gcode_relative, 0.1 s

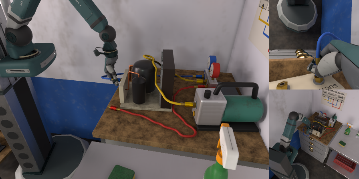R 523 -119 273, 42 -50 -76, -42 64 -65, 0, tips 17 43 123, 17 51 125, 7 45 62. Base. Camera 612 -918 735, 0 85 -53, 100 -1 -2

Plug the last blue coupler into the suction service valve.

G91 G1 X1.6 Y-0.9 Z0.0
